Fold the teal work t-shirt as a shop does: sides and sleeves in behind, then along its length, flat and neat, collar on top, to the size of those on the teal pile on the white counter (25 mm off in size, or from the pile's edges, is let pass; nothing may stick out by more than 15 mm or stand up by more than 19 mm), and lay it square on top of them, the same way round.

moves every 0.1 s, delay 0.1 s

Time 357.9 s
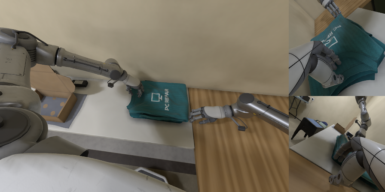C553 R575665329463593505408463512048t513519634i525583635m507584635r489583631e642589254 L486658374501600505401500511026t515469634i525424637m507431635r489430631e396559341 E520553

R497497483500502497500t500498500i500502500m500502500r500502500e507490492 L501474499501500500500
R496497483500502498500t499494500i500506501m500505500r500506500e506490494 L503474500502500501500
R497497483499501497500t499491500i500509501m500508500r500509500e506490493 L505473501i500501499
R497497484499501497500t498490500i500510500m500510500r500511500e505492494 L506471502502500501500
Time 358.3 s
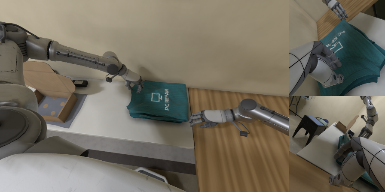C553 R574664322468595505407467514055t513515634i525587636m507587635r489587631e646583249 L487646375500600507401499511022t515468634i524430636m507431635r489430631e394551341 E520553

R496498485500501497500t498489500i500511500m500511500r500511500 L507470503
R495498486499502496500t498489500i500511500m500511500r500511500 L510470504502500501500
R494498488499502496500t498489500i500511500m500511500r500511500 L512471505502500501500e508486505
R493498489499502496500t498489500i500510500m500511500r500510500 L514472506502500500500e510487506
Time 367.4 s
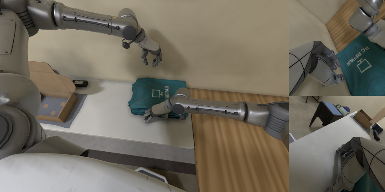C553 R519673336499600500400499495102t509494633i525610636m506613635r489613631e611589294 L509608387497599516401495510021t515468634i525431635m507431635r489430631e408536348 E520553

hold
Rr494500501
hold
hold
hold
Rm500501500
hold
hold
hold
Rr495499500
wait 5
Rr495499501
hold
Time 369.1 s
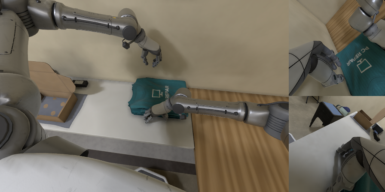C553 R519673336499600500400499495102t509494633i525610635m506613635r489614632e611589294 L509608387497599516401495510021t515468634i525431635m507431635r489430631e408536348 E520553

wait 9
Rr495498500
hold
hold
hold
hold
hold
hold
hold
Rr495499501
hold
hold
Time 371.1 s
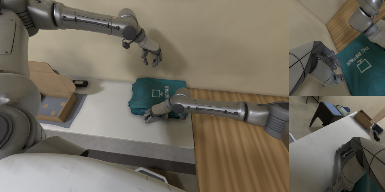C553 R519673336499600500400499495102t509494633i525611635m507613635r489613631e611589294 L509608387497599516401495510021t515468634i525431635m507431635r489430631e408536348 E520553

hold
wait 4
R500500497
R499500491
R498499486t500498500
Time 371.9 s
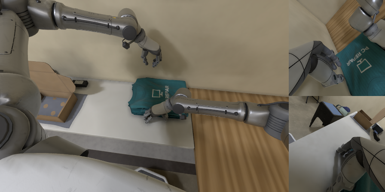C553 R519673335499600501400499495102t509494633i525611635m506614635r486613632e612589293 L509608387497599516401495510021t515468634i525431635m507431635r489430631e408536348 E520553

R498498482t501505502i500501500m500498500r501498500
R499497482500504500500t501509501i500497500m500494500r504495499
R501495485500507501500t502512501i500493500m500491500r504493499e510503491
R502494487500508502500t502510500i500491500m500489500r502491500
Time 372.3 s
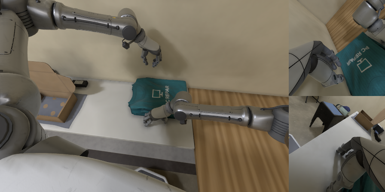C553 R518672329500600500400500498097t510498634i525610636m506611635r486610632e614591290 L509608387497599516401495510021t515468634i525431635m507431635r489430631e408536347 E520553

R502494487500509502500t501509500i500490500m500489500r501490500
R501494487500510502500t501509500i500490500m500489500r501489500
R502494488500511502500t502510500i500490500m500489500r500489500
R503495490501512503500t502510500i500490500m500489500r500490500
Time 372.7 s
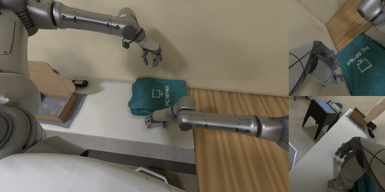C553 R519669323497600501401497514067t512512634i525595636m506595635r489596631e620596280 L509608387497599516401495510021t515468634i525431635m507431635r489430631e408536347 E520553

R503496492502512503500t501509500i500489500m500489500r500490500
R503496494502512503500t501508500i500489500m500489500r500489500
R502497494502513504500t501507500i500489500m500489500r500489500
R502496494502514504500t500502500i500494500m500495500r500495500
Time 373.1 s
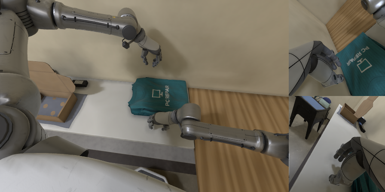C553 R520668321493600503405493529045t514522634i525583636m506583635r489584631e623603272 L509608387497599516401495510021t515468634i525431635m507431635r489430631e408536348 E520553

R503496495503514504500t500503500i500495500m500495500r500495500
R503497495503514504500t500504499i500496499m500498499
R504498495503514504500t500501500i500498500m500499500r500499500
R503497495503515504500m500499500r500499500
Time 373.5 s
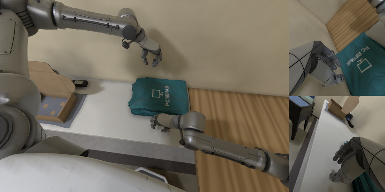C553 R521666320488599508414486548033t515526634i525575636m506576635r489576631e623614258 L509608387497599516401495510021t515468634i525431635m507431635r489430631e408536348 E520553

R503497496503515504500t500499500
R503498497503515504500
R503499497503515504500
R502500497503516503500
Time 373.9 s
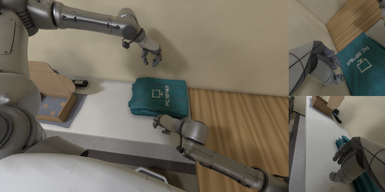C553 R522665319485598515428479566032t515527634i525575636m506575635r489575631e618625242 L509608387497599516401495510021t515468634i525431635m507431635r489430631e408536348 E520553

R503500498504516502500
R502500498504515502500
R502500498504514501500
R503500498504514501500
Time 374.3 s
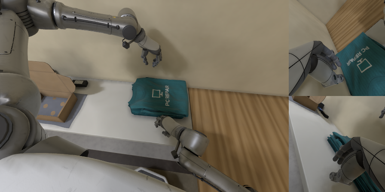C553 R524665319485596524448472581032t515527634i525575636m506575635r489575631e605637225 L509608387497599516401495510021t515468634i525431635m507431635r489430631e408536348 E520553

R502500498504514501500
R502500498503513501500
R502500499503512501500
R502500499503512501500
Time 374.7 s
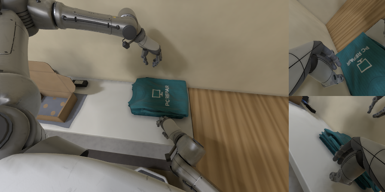C553 R525665319489594531465467588032t515527634i525575636m506575635r489575631e593643214 L509608387497599516401495510021t515468634i525431635m507431635r489430631e408536348 E520553

R501500499503511500500
R501500500503510500500
R502500500503510501500e478504489
R502500500502509501500
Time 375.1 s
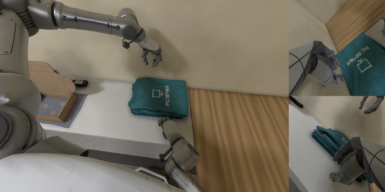C553 R526665319493593536480464591032t515527634i525575636m506575635r489575631e582646207 L509608387497599516401495510021t515468634i525431635m507431635r489430631e409536348 E520553

R502500499502507500500
R501499499502504500500
R500499499501502500500
hold
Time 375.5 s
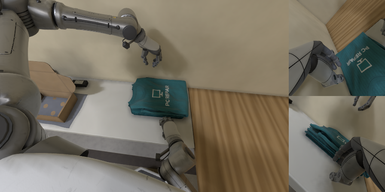C553 R527665319495592539489461591032t515527634i525575636m506575635r489575631e577647204 L509608387497599516401495510021t515468634i525431635m507431635r489430631e409536348 E520553

hold
hold
hold
R501499499
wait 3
R500499500t499497500i500504500m500504500r500504500 L499504494t500497500i500502500m500503500r500504500
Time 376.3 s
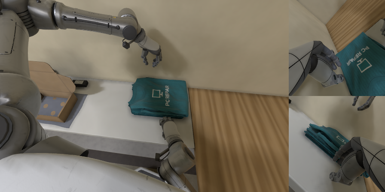C553 R527665319496592539489461592032t515527634i525575636m506575635r489575631e577647204 L509608387497599516401495510021t515468634i525431635m507431635r489430631e409536348 E520553

R499499500500501500500t499493500i500507500m500507500r500507500 L497510489499500499500t501495500i500504500m500505500r500505500
R498499500500502500500t498490500i500510500m500510500r500510500 L496513486498500499500r500505500
R498500500500502500500t498490500i500510500m500510500r500510500 L496515484498500499500t500499500i500499500m500501500
R498500501500502500500t499493500 L496517483498500499500t500494498i500503499m500502499
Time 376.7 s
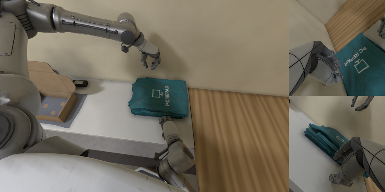C553 R526665320496592539491461592048t513519634i525583636m506583635r489584631e575647204 L507613383498599515401496510013t516464634i525434635m506435635r489435632e406538347 E520553

R498500501500502500500 L495519482497500499500t500499500i500501500m500501500
R498500501500502500500 L495521481497501499500t500498500i500501500
R498500501500503500500 L495522480497501499500t500492498i499503499m500502499
R498500501500503500500 L495523479497500499500t500501500i500500501m500499500e495510498
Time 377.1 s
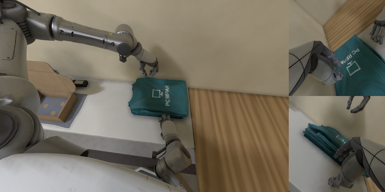C553 R525665321497592539493461592058t513514634i525588636m506588635r489589631e572648205 L505621377499599511401498511010t517462634i525435635m506436635r489435632e404542346 E520553

R498500501500502500500 L494523479i500500501
R498500502501502500500e496500504 L495523479498500499500m500499501
R497500502501503500500e499499507 L496524480497500499500
R497500502500503500500e501500508 L497524480497500500500t500501501
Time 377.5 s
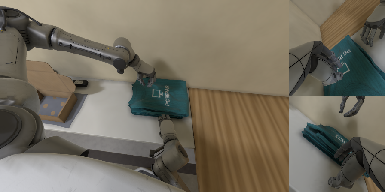C553 R524666322499592539497461592058t513514634i525588636m506588635r489589631e569648205 L503631368500600508401500511010t516462634i524436636m507436635r489435632e401547345 E520553

R497500502500503500500e500501509 L497524481497500500500
R497500502500503500500e497501506 L497523482
R497500501500503500500e493501504 L497521483498500500500
R497500501500503500500 L497519484
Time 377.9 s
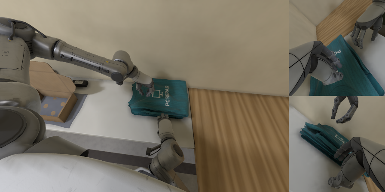C553 R523666323501592539501461592058t513514634i525588636m506588635r489589631e567649208 L501643359501600503401500511011t516463635i524436636m507436635r489435632e399556344 E520553

R497500501500503500500 L498518486498500500500
R498500502500503500500 L499516487
R498500502500503501500 L499514489499500501500
R498500502 L499513493
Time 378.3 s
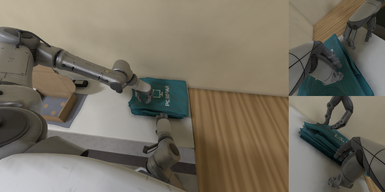C553 R521666324503592538506461592058t513514634i525588636m506588635r489589631e563649209 L500651354500600500401500511011t516463635i524436636m507436635r489435632e399562343 E520553

R498500501501502500500 L500514497
R498499501501503500500 L501513499
R498499501500502500500 L501511499
R498500501500502500500 L500509499
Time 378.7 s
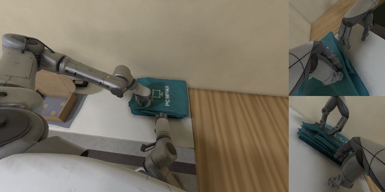C553 R520667325504592539509461592058t513514634i525588636m506588635r489589631e560649210 L500657353500600500401500511011t516463635i524436636m507436635r489435632e400566343 E520553

R498500501500502500500 L500508499
R498500500500502500500 L500506499
R499499501 L501505499m500499500
R500499503 L501504498i501500500
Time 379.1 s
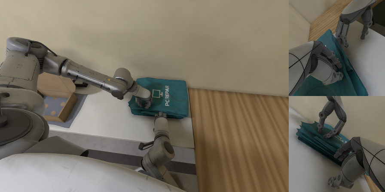C553 R519667326505592539512461591058t513514634i525588636m506588635r489589631e558649210 L500660353500600500401500511011t516463635i524436636m506437635r489436631e400568343 E520553

R501500506
R502500507 L500502499
R502499507 Lm500498501r500499500
R501499506
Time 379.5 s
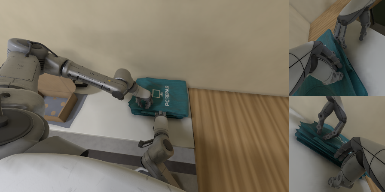C553 R520667329505592539512461591058t513514634i525588636m506588635r489589631e558649213 L500660353500600500401500511010t516463635i525436635m506437634r489436631e400568343 E520553

R501499505
R501499505 Lm500497502
R501499505 Lt500500499
R501499504e505500509
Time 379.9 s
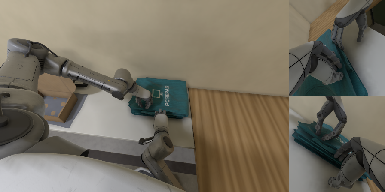C553 R520667332505592539512461591058t513514634i525588636m506588635r489589631e558649216 L500660353500600500401500511011t516463635i525436635m506437635r489436631e400568343 E520553

R501499504e510500511
R502500503e511500512 Lr500499500
R502500503e510500511 Li499501500m500498501r499500500
Re506500507 Lt500495499i499504499m500501500r500504500
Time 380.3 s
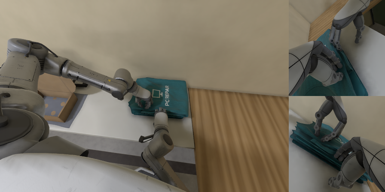C553 R520667334505592539512461591058t513514634i525588636m506587635r489589631e562649220 L500660353500600500401500511011t516463634i525436635m506437635r489436631e400568343 E520553

Rm500503501 Lt501490497i499507498m500502499r500506500
Ri500500499 Lt501487496i499507497m500503499
Rm500504501 Lt500491497r500503500
Rm500505501 Lt499498499i500501499m500501500
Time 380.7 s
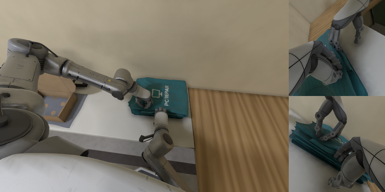C553 R520667334505592539512461591057t512513634i525588636m507586635r489589631e562649220 L500661353500600500401500511000t518455631i524442634m506439634r489441631e400568343 E520553

Ri500501500 Lt499501500
Rm500505501 Lt499502501i500500501m500499501
Lt499501501
Rm500500501 Lt499501501
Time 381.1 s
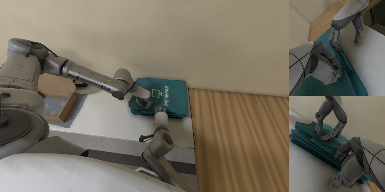C553 R520667334505592539512461591060t512513634i525588635m507590636r489589631e562649220 L500661353500600500401500511000t518455631i524442634m506440634r489442631e400568343 E520553

Ri500500501 Lt499502501i500499500r500501500
Rm500499500 Lt499503501r500502500
Lt499504501i501498501
Rm500498499 Lt499505501m500499501
hold
Lt499504502i500498501
Ri500500499 L500499499
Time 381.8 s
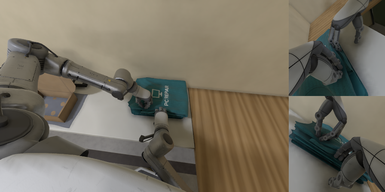C553 R520667334505592539512461591059t512513634i525588636m507589635r489589631e562649220 L500661353500600500401500511002t517458633i525441635m506440634r489443631e400568343 E520553

Rm500499500 L500496499t499503501
L500493499i500499500r500501500
Rm500498500 L500491499m500500501
L501488498
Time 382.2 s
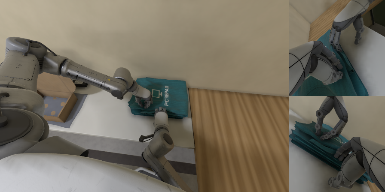C553 R520667334505592539512461591059t512513634i525588635m507589635r489589631e562649220 L500658353500600500401500511006t517461634i524440635m506439635r489444631e400566343 E520553

L501486498
R500499494 L501483500
R499499488 L502480503t500502500i500496500m500497500r500493500
R499499485 L502477504501500500500
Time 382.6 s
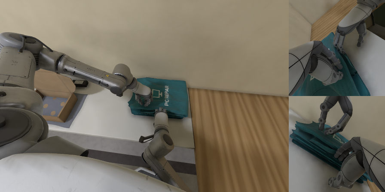C553 R520667332505592539512461591058t512513634i525588635m507587635r489589631e562649218 L500651354500600500401500511007t517462634i524439635m506439635r489443631e399562343 E520553

R500499484m500501500 L503475505r500492500
R501499485500499500500 L503472507501500500500r500496500
R501499487500497500500 L505470509502500500500
R503499489500495500500 L505469510
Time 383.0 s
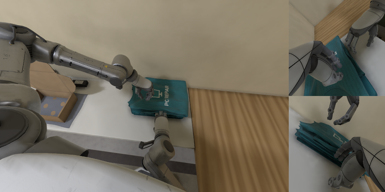C553 R520666326504592539510461592059t512513634i525588635m507588635r489589631e564649212 L502640358500600503401500511011t516463634i524436635m506436635r489435631e399554344 E520553

R504498489500494500500e509498497 L505468510502500501500e504476503
R506498490500494500500e522498497 L506468512502500501500
R507498491500493500500e526497499 L506468513502500501500
R508498492500493500500 L507470514503500502500
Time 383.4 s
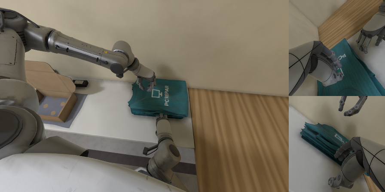C553 R522666322502592539502461592059t512513634i525588635m507588635r489589631e570649210 L503628363499600505401499511011t516463634i524436635m506436635r489435631e400546344 E520553

R508498493500493500500 L507471514503500502500
R508498494500494500500 L507473514502500501500
R508498495500495501500 L506476514502500501500
R508498497500495500500 L506480512502500501500
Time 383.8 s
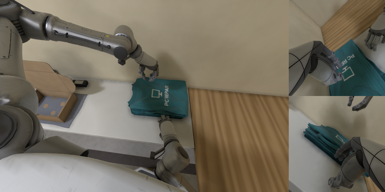C553 R524665320498592539493461592059t512513634i525588635m507588635r489589631e579647209 L506616369497600508401497511011t516463634i524436635m506436635r489435631e402539345 E520553

R507498498500496500500 L506483510502500501500
R505499498 L504490506
hold
hold
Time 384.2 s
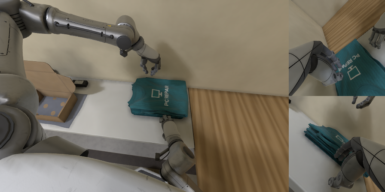C553 R527665319496592538489461592059t512513634i525588635m507588635r489589631e584646209 L507611373496599510401495511011t516463634i524436635m506436635r489435631e404536346 E520553

L500499498
hold
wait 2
R501500499 L502499498
hold
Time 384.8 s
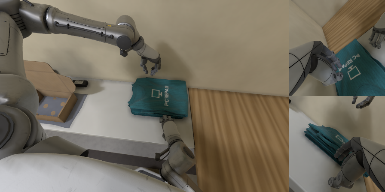C553 R527665319496592538489461592059t512513634i525588635m507588635r489589631e584646209 L508611373496599510401495511011t516463634i524436635m506436635r489435631e404536346 E520553

hold
L501499499
hold
R498500498t500497500i500503501m500503500r500503500
R493500498500501500500t499494500i500507501m500507500r500507500
R488500498499502500500t498491500i500509500m500510500r500510500
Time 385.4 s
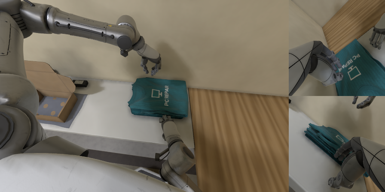C553 R526665319496592538490461592062t512512634i525590636m507590635r489590631e584646209 L508611373496599510401495511011t516463634i524436635m506436635r489435631e405536346 E520553

R485501498498503500500t498489500i500510500m500511500r500511500
R484501499498503500500t498489500i500510500m500511500r500511500
R483501499498503500500t498489500i500511500m500510500r500510500e481504507
R482501500498503500500t498490499i500509499m500510500r500510500e479504508
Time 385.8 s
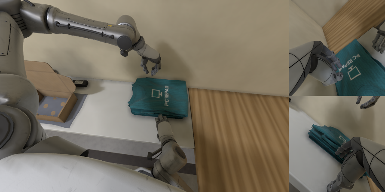C553 R520666319497593536494464593089t510498634i525604636m507604635r488604632e576647210 L508611373496599510401495511011t516463634i524436635m506436635r489435631e405536346 E520553

R480501501498504500500i500507499m500507500r500507500e476503507
R480500501498504500500e474503507
R480501501498504500500e474502507
R480501501498504500500t500499500e475502508
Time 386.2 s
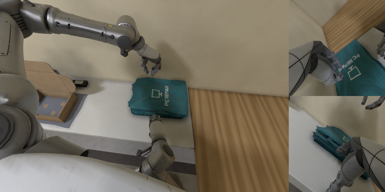C553 R511667320499594533499467594104t509491633i525613635m507612635r488613632e566649212 L508611373496599510401495511011t516463634i524436635m506436635r489435631e405536346 E520553

R481501502498504500500
R483501504499504500500
R484500504499503500500
R485500504499503500500
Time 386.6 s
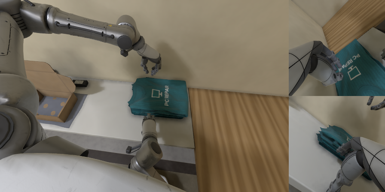C553 R502668321502595530505470595104t509490633i525613635m507612635r488613632e554649216 L508611373496599510401495511011t516463634i524436635m506436635r489435631e405536346 E520553

R488500504e491499513
R492500504500502500500e500499516
R497499506e505499517
R501499507e505500515
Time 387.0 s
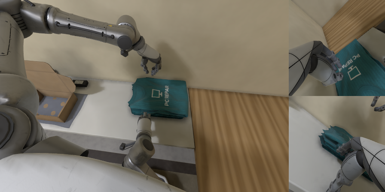C553 R499668324503595530508470595104t509490633i525613635m507612635r488613632e552649221 L508611373496599510401495511011t516463634i524436635m506436635r489435631e405536346 E520553

R502499507e503500511
R501499507
R501499506
R502499506
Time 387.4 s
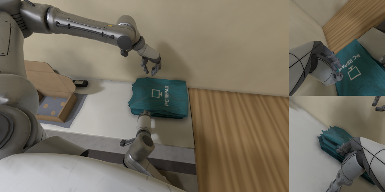C553 R499668327503596529508470595104t509490633i525613635m507612635r488613632e552649225 L508611373496599510401495511011t516463634i524436635m506436635r489435631e405536346 E520553

R502499506
R501499505
R501500505m500503500e505499511
R501500505e509499515
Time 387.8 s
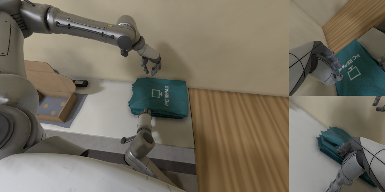C553 R499668330503595530508470595104t509490633i525613635m506607636r488613632e553649228 L508611373496599511401495511011t516463634i524436635m506436635r489435631e405536347 E520553

R501501505m500507499e510499515
R502501504m500509499e507499511
Rm500511499e504499507
Rm500503500
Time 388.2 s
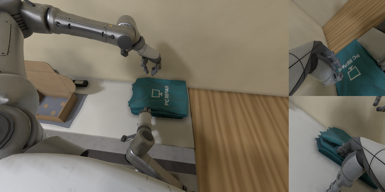C553 R499668332503595530508470595104t509490633i525613635m506615635r488613632e556648231 L508611373496599510401495511011t516463634i524436635m506436635r489435631e405536346 E520553

Rm500499500
R500499498
Rm500498500
hold
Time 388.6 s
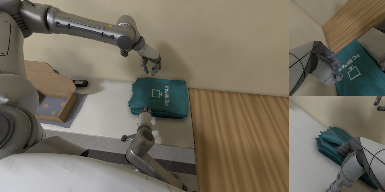C553 R499668331503595530508470595104t509490633i525613635m506614635r488613632e556648232 L508611373496599510401495511011t516463634i524436635m506436635r489435631e405536346 E520553

hold
L499506496499500500500t499503500i500497500m500496500r500497500
L498513492498500500500t499504500i500496500m500495500r500496500
L497518490497500499500m500496500
L497520490497500499500
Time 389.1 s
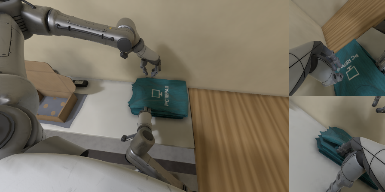C553 R499668331503595530508470595104t509490633i525613635m506613635r488613632e556648232 L507615371497600508401496511018t516466634i524433635m506432635r489432631e404539346 E520553

L497523489496500499500e500510501
L497525488496500499500
L496527487495500499500
L496528487495500499500
